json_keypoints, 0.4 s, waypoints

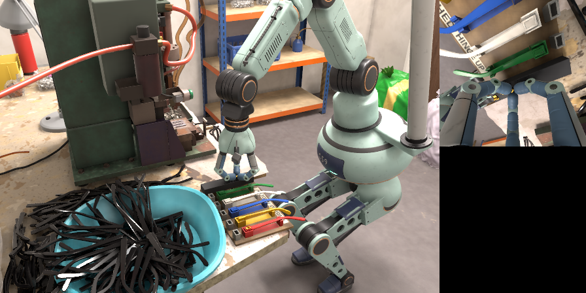R 485 174 27, 0 -1 -100, 56 -83 1, 6, tips 0 -11 133, 10 6 133, -9 6 133. Base. Camera 848 926 593, -34 -80 -49, -92 40 -3
{"arm": {"points": [485.5, 174.7, 146.8, 477.9, 184.4, 26.7, 492.4, 162.8, 26.9], "thumb": [0.0, -10.8, 133.1], "index": [9.7, 5.7, 133.1], "middle": [-9.3, 5.8, 133.0]}, "base": [0.0, 0.0, 0.000]}

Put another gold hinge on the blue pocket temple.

{"arm": {"points": [485.5, 174.7, 146.8, 479.6, 181.9, 26.8, 490.7, 165.3, 26.9], "thumb": [0.0, -5.8, 129.4], "index": [3.3, 2.3, 128.6], "middle": [-3.0, 2.3, 128.5]}, "base": [-0.1, 0.1, 0.000]}
